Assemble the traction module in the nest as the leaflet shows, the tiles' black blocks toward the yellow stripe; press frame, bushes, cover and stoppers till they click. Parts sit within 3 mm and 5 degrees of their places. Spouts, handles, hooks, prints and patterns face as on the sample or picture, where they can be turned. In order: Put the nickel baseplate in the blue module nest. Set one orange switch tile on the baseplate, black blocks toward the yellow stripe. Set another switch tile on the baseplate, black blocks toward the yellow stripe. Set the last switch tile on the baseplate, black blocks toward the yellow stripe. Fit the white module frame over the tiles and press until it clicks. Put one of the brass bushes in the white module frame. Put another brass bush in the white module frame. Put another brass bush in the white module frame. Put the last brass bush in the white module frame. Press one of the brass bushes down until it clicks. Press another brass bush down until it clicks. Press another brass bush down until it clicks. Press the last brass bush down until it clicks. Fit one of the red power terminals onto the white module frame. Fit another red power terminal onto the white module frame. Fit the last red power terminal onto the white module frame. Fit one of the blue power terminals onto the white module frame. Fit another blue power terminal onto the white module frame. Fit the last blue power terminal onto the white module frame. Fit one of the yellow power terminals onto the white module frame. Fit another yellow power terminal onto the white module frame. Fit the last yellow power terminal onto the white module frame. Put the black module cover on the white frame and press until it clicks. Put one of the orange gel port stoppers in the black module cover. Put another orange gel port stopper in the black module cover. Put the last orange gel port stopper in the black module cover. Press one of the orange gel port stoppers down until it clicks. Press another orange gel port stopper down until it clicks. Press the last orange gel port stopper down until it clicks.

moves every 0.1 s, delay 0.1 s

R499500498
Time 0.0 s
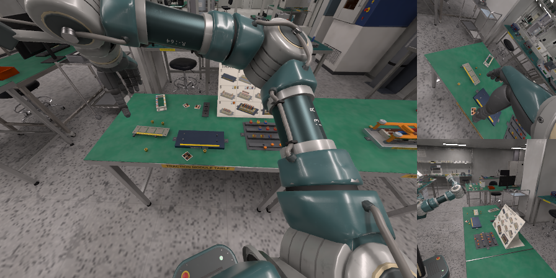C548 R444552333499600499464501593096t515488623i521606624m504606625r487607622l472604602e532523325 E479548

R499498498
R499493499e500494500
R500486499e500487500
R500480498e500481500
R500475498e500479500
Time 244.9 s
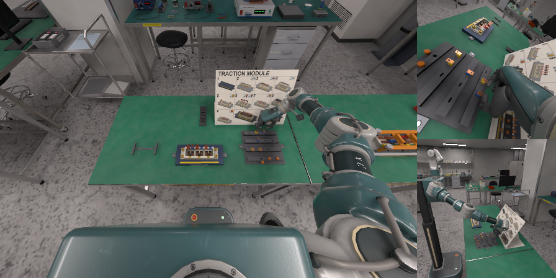C560 R576661359499599486400499500009t517530607i518564608m507543574r490540566l479539560e589581296 E500560

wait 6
R501503494501500500500
R502507489
R503510489
R501509494
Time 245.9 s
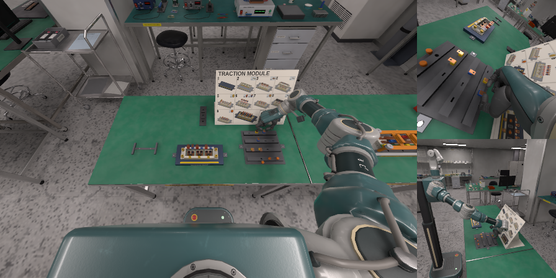C560 R577663357499599487400499499009t517530607i518564608m507543574r490540566l479539560e591581295 E500560

hold
hold
R499500498
hold
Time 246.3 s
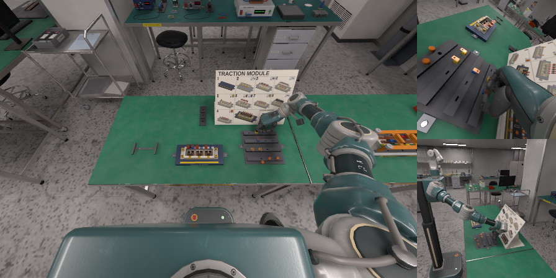C560 R577665356499599487400499500008t517530607i518563607m507543574r490540566l479539560e590582295 E500560

Rt500503500i500498501
Rt500505500i500496501
Ri501495500
Ri501495500
Rt500498500i501495500
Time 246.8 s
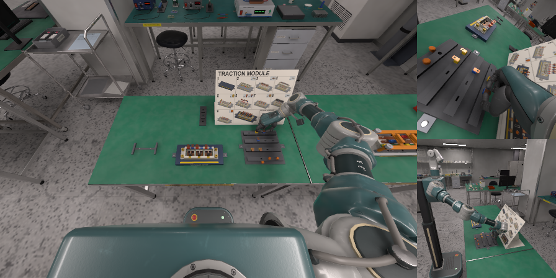C560 R577666356499599487400499500003t517533607i518559608m507543574r490540566l479539560e590583294 E500560

Rt500499499i500498499
Rt500502498i500498498m500500497r500500497l500500498
hold
Rt500504499i500497499m500500497r500500497l501500497
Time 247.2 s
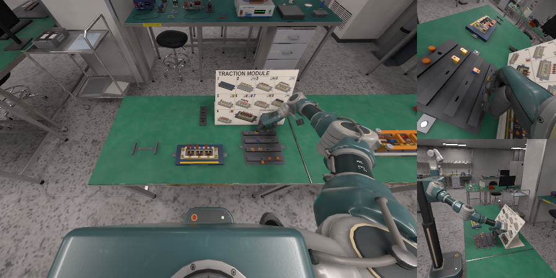C560 R577666356499599487400499500003t517532606i518558608m507544573r490540565l479539559e591583294 E500560

Rm500500497r500500497
Rm500500497l501501498
R499499499i501496498m500500497r500501498l500501498
R499494499
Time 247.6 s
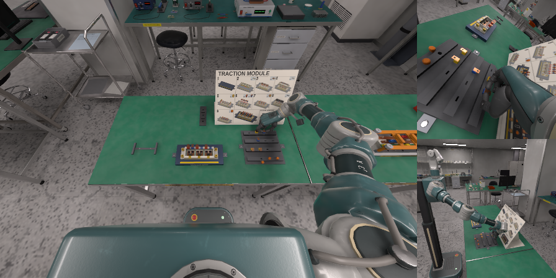C560 R577665356499599487400499500003t517533607i518558608m507544568r490540561l479539556e591582295 E500560

R499487499e506491499
R499481498r500501498l500501499e510487498
R497477497
R490472496
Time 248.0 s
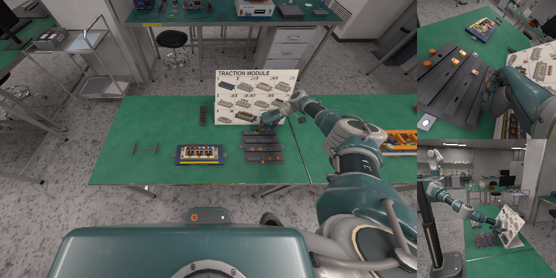C560 R577661356499599487400499499003t517533607i519558608m507544567r490541560l478540554e593579294 E500560

R481469494
R468473490
R458480486
R450488484e507493495
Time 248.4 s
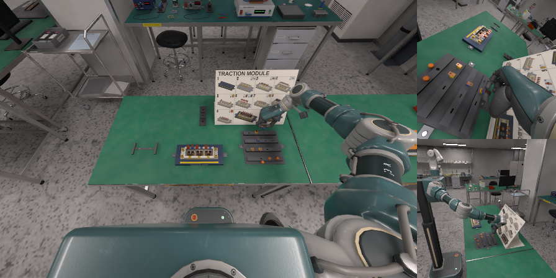C560 R568650353499599487400499499003t517533607i519558608m507544567r490542559l478541554e602572288 E500560

R446494483e502496499
R444498483e498499502
R444499483e496502503
R445500483e493503507
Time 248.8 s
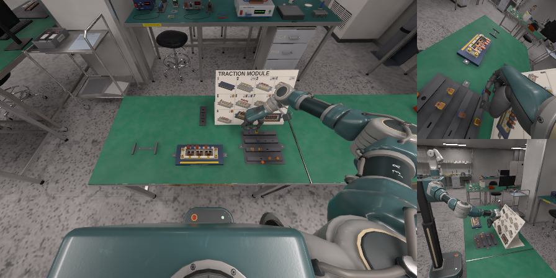C560 R549648348500599487400500500003t517533607i519558608m507544567r490542559l478541554e602571288 E500560

R446499483e491503509
R449499484e489503511
R453499485e488503511
R457499487e488502511
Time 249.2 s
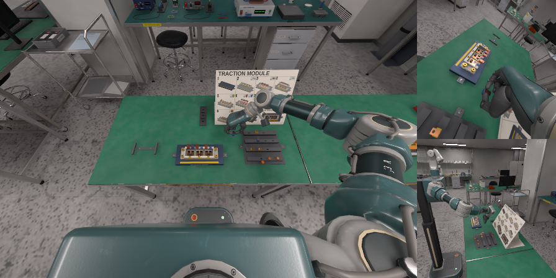C560 R528647341500599487400500499003t517533607i519558608m507544567r490542559l478541554e599572292 E500560

R461499488
R463500489
R465500488
R466501489
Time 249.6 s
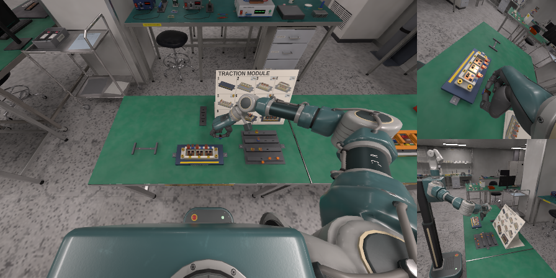C560 R510647336499599487400499500003t517533607i519558608m507544567r490542559l478541554e592573298 E500560

R468501489e485501511
R469502490e484502511
R471503491e484503510
R473507491e484506509
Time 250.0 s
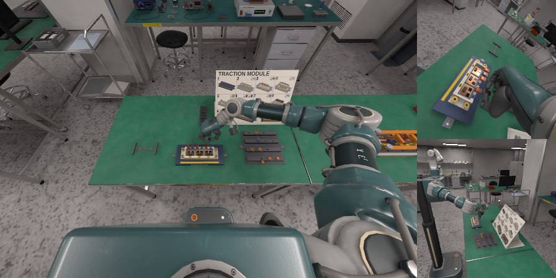C560 R499648333499599487400499500003t517533607i519558608m507544567r490542559l478541554e587574301 E500560

R476510492e484507508
R484516494e488510504
R492517497e492512500
R498512499e496508499
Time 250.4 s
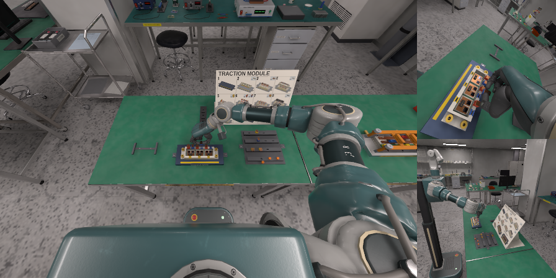C560 R489653330500599486400499500003t517533607i519558608m507544567r490542559l478541554e581578304 E500560

R499504499
hold
hold
hold
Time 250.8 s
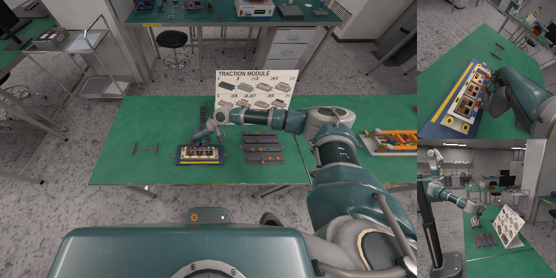C560 R489656330499599487400499500003t517533607i519558608m507544567r490542559l478541554e580578304 E500560

hold
R499500500
Rt501503498
hold
R500500499
hold
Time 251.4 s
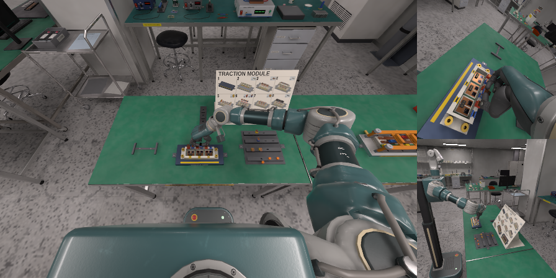C560 R489656330499599487400499500003t518533607i519558608m507544567r490542559l478541554e580578304 E500560

hold
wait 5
R499500499501500499500
R500500500501500498500
R501500500502500497500
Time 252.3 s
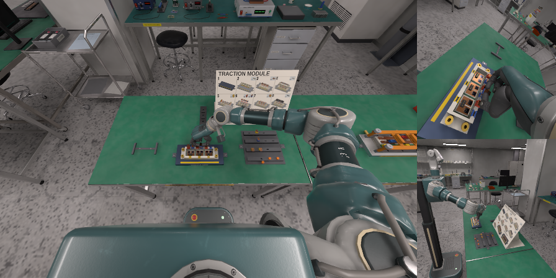C560 R489656330500599487400500500003t518533607i519558608m507544567r490542559l478541554e580578304 E500560

R501501500502500497500
R500504499
R500506499501500499500
R500507499
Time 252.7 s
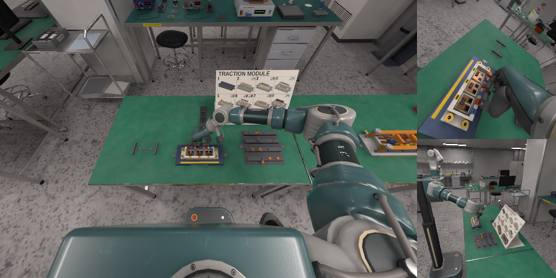C560 R490657330503599489400503500003t518533607i519558608m507544567r490542559l478541554e580577305 E500560

R499506499
hold
hold
hold
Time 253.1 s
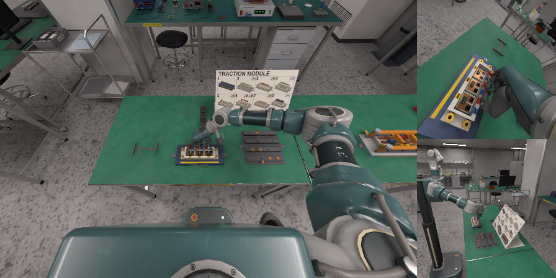C560 R490659330503599490400503500003t518533607i519558608m507544567r490542559l478541554e579579305 E500560

Rt500502499i500497499
Rt500501500i500499500
Rt500499500i500501500
Rt500498500i500502500
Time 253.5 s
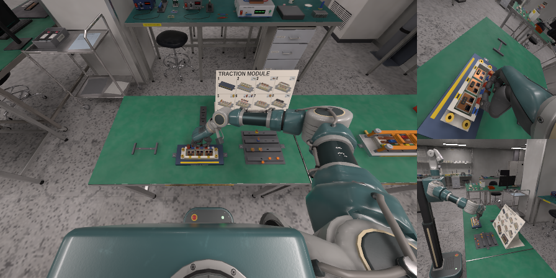C560 R490659330503599490400503500003t518533607i518558609m507544567r490542559l478541554e579579305 E500560

Rt500497500i500503500
Ri500505500m500500503r500499503l500500502
Rm500500505r500498503
Ri499502499m500500506r500498503l501498503
